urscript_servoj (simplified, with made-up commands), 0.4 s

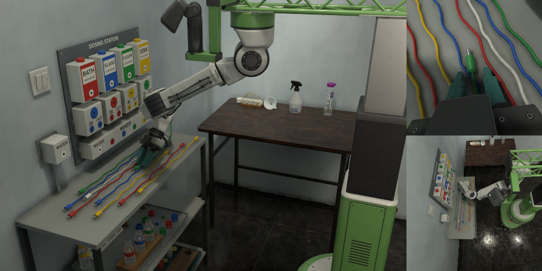R joints -18 62 104 69 -37 -98 -135, 826 -53 20, 20 64 -74, 95 -31 0, 32. Torso joints 532. Base. Camera -59 1290 842, 37 -84 -40, -92 -40 -2
servoj([-0.3060, 1.0895, 1.8188, 1.1996, -0.6504, -1.7036, -2.3598])
rq_move(168)
set_torso([0.532])
set_base([0.000, 0.000, 0.0000])

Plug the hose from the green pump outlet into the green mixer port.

servoj([-0.3137, 1.0976, 1.8163, 1.2156, -0.6541, -1.7140, -2.3577])
rq_move(193)
set_base([0.000, 0.000, 0.0001])
